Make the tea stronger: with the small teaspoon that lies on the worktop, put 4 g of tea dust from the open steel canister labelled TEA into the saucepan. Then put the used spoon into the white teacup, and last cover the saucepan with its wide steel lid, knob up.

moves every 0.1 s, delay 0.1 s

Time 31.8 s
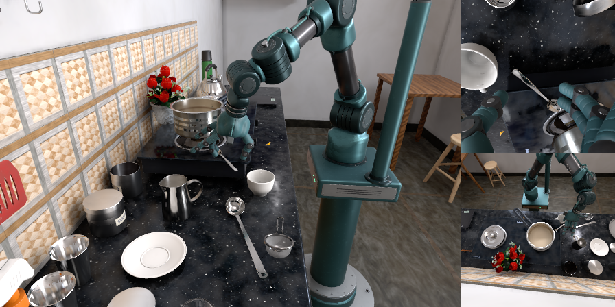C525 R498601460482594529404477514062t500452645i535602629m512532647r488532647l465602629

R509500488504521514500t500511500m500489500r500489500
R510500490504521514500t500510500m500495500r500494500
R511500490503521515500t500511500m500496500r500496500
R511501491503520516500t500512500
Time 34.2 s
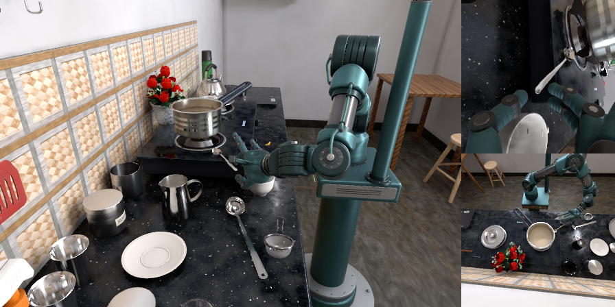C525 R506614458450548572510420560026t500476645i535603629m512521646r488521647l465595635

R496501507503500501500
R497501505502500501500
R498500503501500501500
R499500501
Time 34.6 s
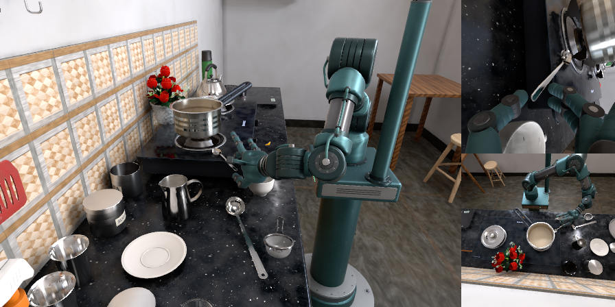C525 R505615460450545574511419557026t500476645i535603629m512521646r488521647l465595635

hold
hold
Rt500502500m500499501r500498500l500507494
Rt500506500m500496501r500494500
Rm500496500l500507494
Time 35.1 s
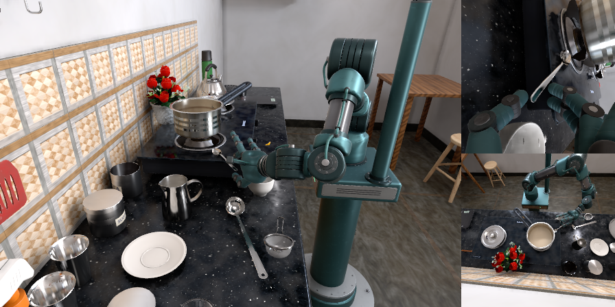C525 R505615460450545574512419557023t500478645i535603629m512520647r488519647l465598633

Rt500506500m500494500r500494500
Rt500506500m500494500r500494500
Rt500506500m500495500r500494500
Rt500506500m500494500r500494500
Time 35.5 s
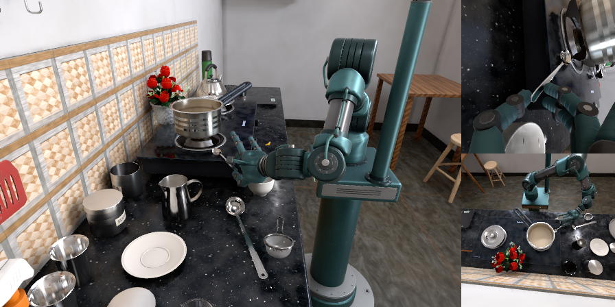C525 R505615460450545574511419557010t500484645i535603629m512514647r488511647l465601630

Rt500506500m500494500r500494500
Rt500506500m500494500r500494500
Rt500506500m500499500
Rt500503498i500499501m500497498r500498498l500500499
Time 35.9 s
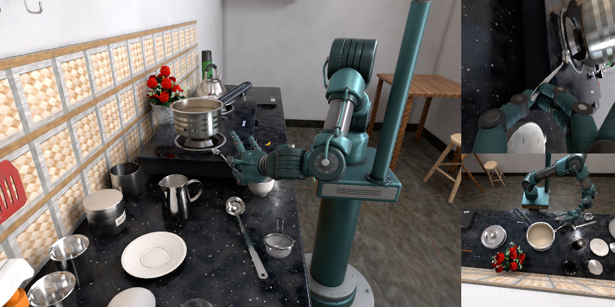C525 R505615460450545574512419557001t500489645i535603629m512510648r488505647l465602630

Rt500504497i500494505m500494497r500497498l500497502
Rm500493497l500495504
Rt500505498i500494505m500492497r500497499l500495504
Ri500494505l500497502
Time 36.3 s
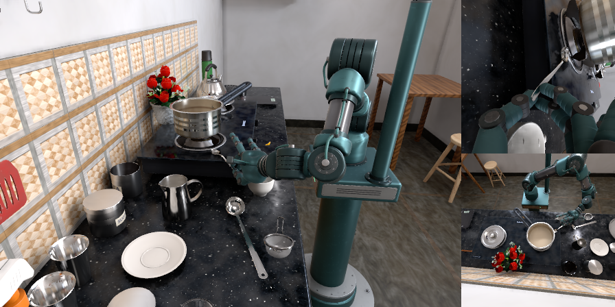C525 R505615460450545574512419557000t500489644i535597634m512510647r488502645l465593637

Ri500494505m500493498l500499501
Ri500494504
Ri500498502l500501499
R500497501
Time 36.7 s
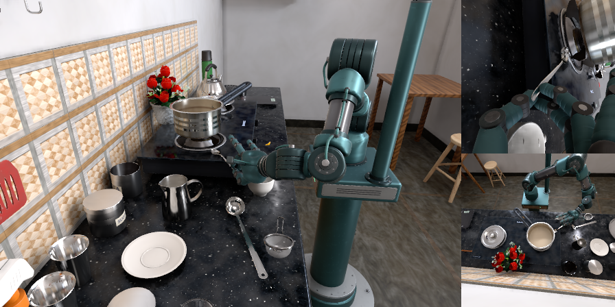C525 R505615460449544574512419557000t500489644i535591639m512510647r488502645l465591639

R499494502500499500500i500498501
R499490502500498500500l500498501
R499487502500497500500l500496502
R499484502500496500500i500497502l500496502
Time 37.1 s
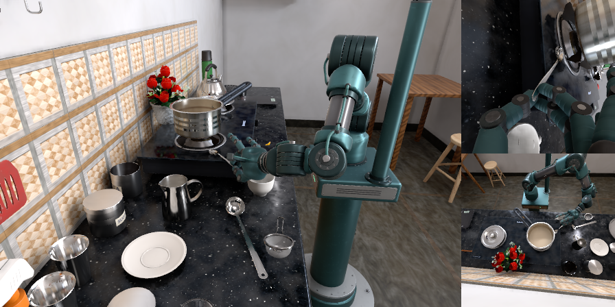C525 R505611461448544573511419557000t500490644i535588640m512508647r488502645l465590639

R499484503500497500500i500496502l500496502
R499483503500497500500l500495502
R499483503500497500500l500496502
R499482502500496500500t500503499i500499500m500498499r500499500l500499501
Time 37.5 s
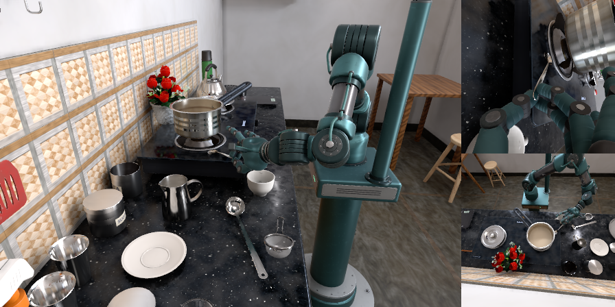C525 R504605462445544570508418557000t500491644i535584642m512506646r488502645l465583642

R499482502500496500500t500502499i500502499m500499500r500500501l500504498
R499481503500497500500i500504498l500505497
R499482503500497500500i500505497r500499500l500505497
R499487502i500504498l500504498
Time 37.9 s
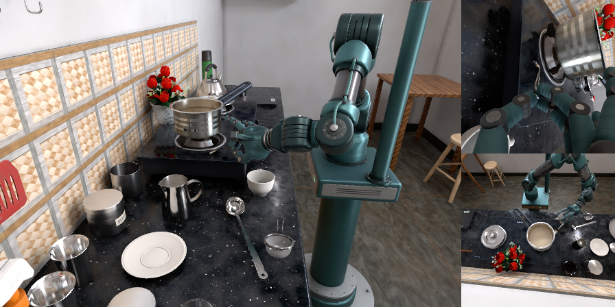C525 R503596463441545567504419558000t500491644i535587640m512506647r488503646l465587640

R499492501500498500500i500503498m500498499
Rt500502499
R500499500l500501499
hold
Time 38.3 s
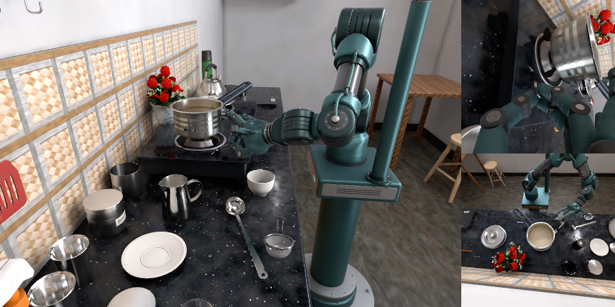C525 R503594463439545566503419558000t500491644i535590639m512506646r488503646l465590639

hold
Rt500504499m500498499r500498499
Rt500507497i500498501m500495498r500495497l500498502
Rt500508497i500494503m500494498r500494497l500494504
Ri500493504l500493504
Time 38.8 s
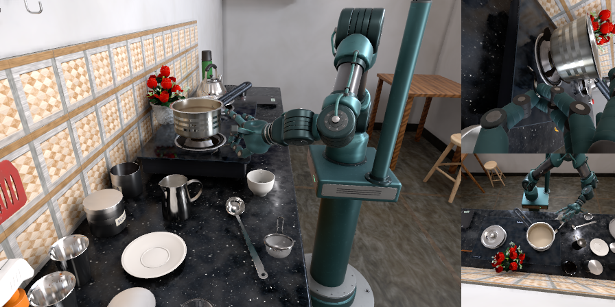C525 R503594463440545566503419558000t500492643i535589639m512505646r488502646l465590639

Ri500493504l500495503
Rt500507497i500494503l500496502
Ri500495503l500496502
hold
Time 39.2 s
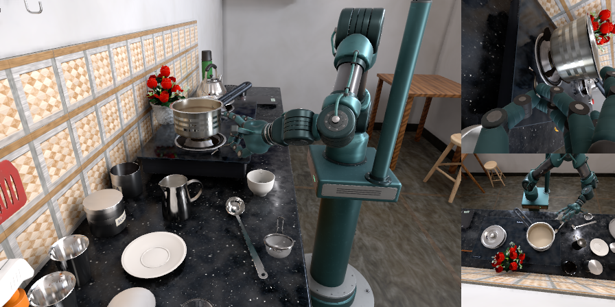C525 R503594463440545566503419558000t500493643i535581643m512505646r488502646l465583643

R500499500i500498501l500496502
R502493500500498499500
R503486499498496498500i500499500l500497501
R504476499496493497500
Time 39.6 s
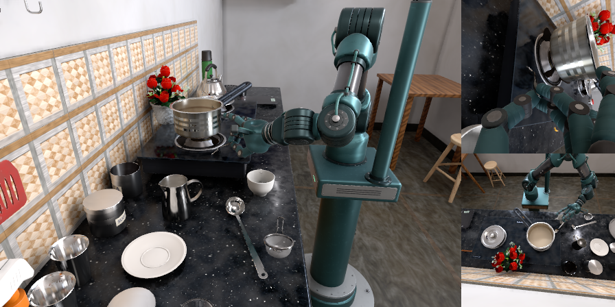C525 R504592463439545565502419558000t500493643i535578645m512505646r488502646l465579645

R501471498494491497500
R486475493490491498500m500494497
R469484487487492499500
R457490484485494500500t500507497
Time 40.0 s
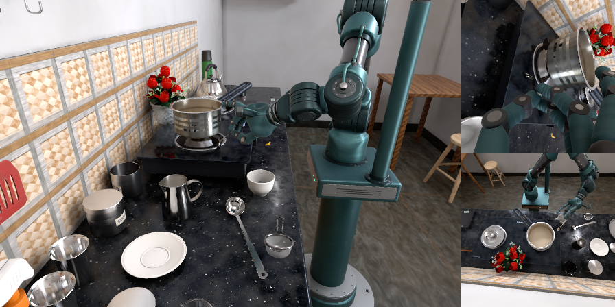C525 R500582461434554552492426567000t500493643i535578645m512505646r488502646l465578645

R451491484484495501500t500510496m500493497r500493497
R449492486485496500500t500511494m500491496r500491496
R448493488487497499500t500513493m500489495r500489495
R448496491489497496500t500514492m500488494r500488494
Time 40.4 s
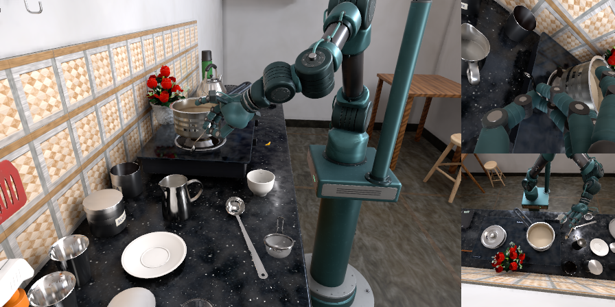C525 R480579454431564535487442580000t500494643i535578645m512505646r488502646l465578645

R446499495491496492500t500516491m500486493r500487493
R446503500493495489500t500517491r500486493
R445505504495494487500m500486493
R446505510496493487500
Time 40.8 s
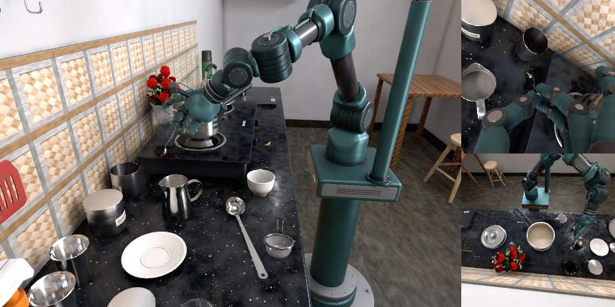C525 R458579453439575524476453585000t500495643i535578645m512505646r488501645l465578645

R448503514497491488500
R455500518497491490500
R463499517498492493500
R475498514498494496500
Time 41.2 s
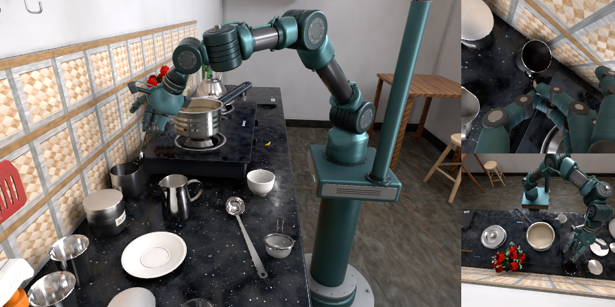C525 R438579459450585514459462583000t500495643i535578645m512505646r488501646l465578645

R486500509499496497500t500511494i500499500m500490495r500490495l500499500
R494499505t500506498i500499501m500494498r500495498
R498501500500499500500
hold
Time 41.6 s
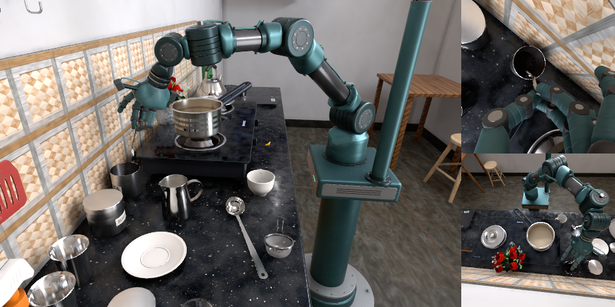C525 R433579462452587511453465581000t500494643i535577645m512505647r488501646l465577645

Rr500494497l500501500
R500500500
R500504500t500508496i500500499r500493497
R499509500499501501500
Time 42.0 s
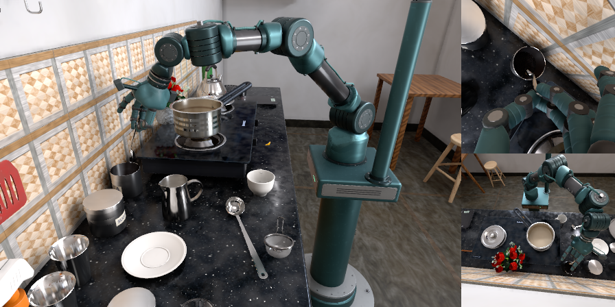C525 R433579462452587510453465581000t500494644i535577646m512505647r488502646l465578645

R498518500498501502500
R498525501498501502500i500501500
R497530501498501502500
R497531501498501502500
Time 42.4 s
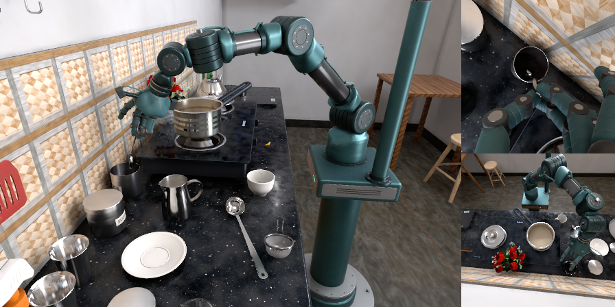C525 R432588462450586509455465582000t500494643i535577645m512505647r488501646l465578645

R498529501498501502500
R499524500499501502500
R500519500500501502500
R502517500500500503500
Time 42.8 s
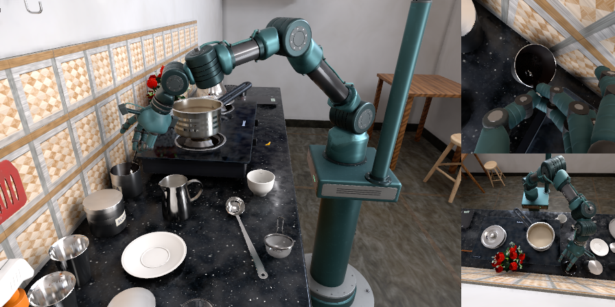C525 R431599462448585508458466584000t500494643i535578645m512505647r488501646l465578645

R502514500500500503500
R502512500500500504500
R502510499500500506500
R503507500500500509500
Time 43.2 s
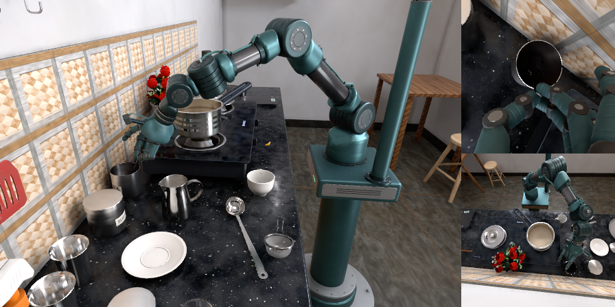C525 R432605462444582509460463584000t500494643i535577645m512505647r488501646l465578645

R503506500501500510500
R502506500501500510500
R501507500501500510500
R501507500501500510500
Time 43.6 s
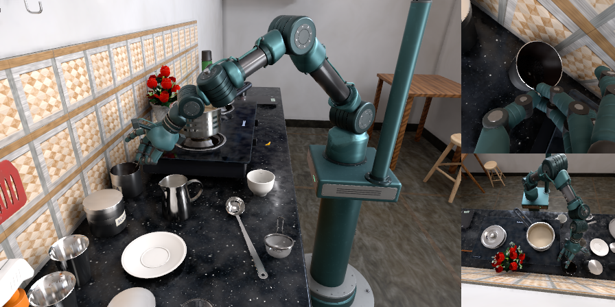C525 R432607462434575509464458583000t500494643i535577645m512505647r488501646l465578645

R501506500501500509500
R500505500501500508500
R500504500500500505500
R500503500500500503500
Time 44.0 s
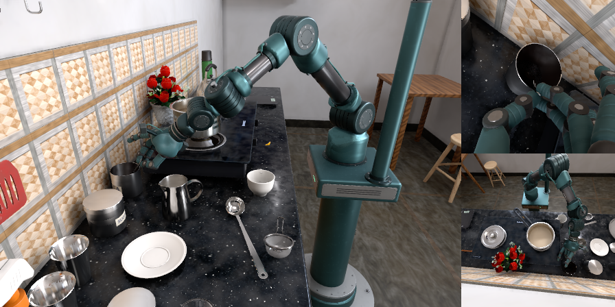C525 R433610462424564510471452583000t500494643i535577645m512505647r488501646l465578645

R500501500
hold
hold
hold
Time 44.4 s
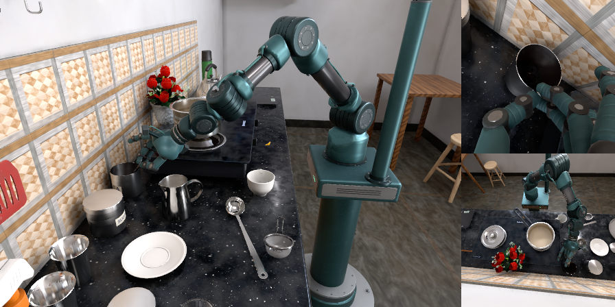C525 R433610462423563510471452583000t500494643i535577645m512505647r488501646l465578645

hold
hold
hold
hold
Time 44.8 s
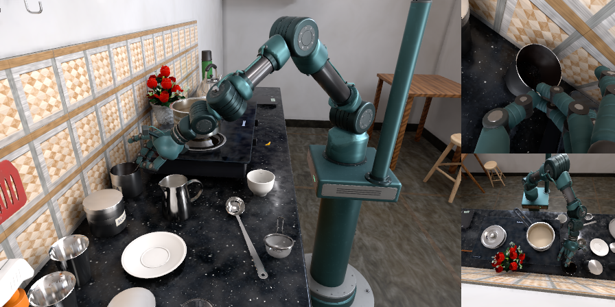C525 R433610462423563510471452583000t500494643i535577645m512505647r488501646l465578645

hold
hold
hold
hold
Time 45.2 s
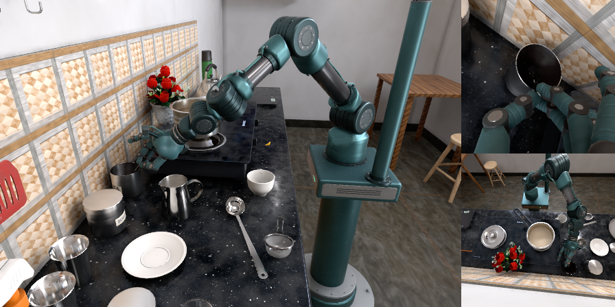C525 R433610462423563510471452583000t500494643i535577645m512505647r488501646l465578645

hold
hold
hold
hold
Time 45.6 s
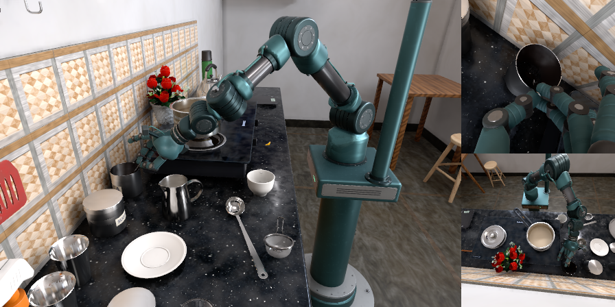C525 R433610462423563510471452583000t500494643i535577645m512505647r488502646l465578645

hold
hold
hold
hold
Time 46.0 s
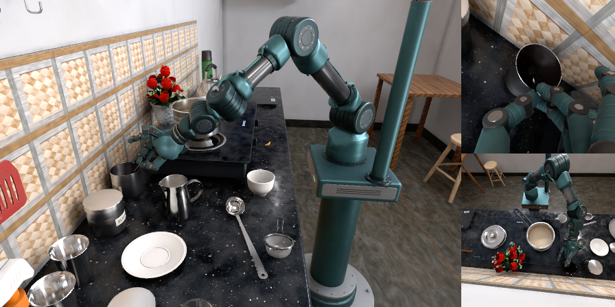C525 R433610462423563510471452583000t500494643i535577645m512505647r488501646l465578645

hold
hold
hold
hold
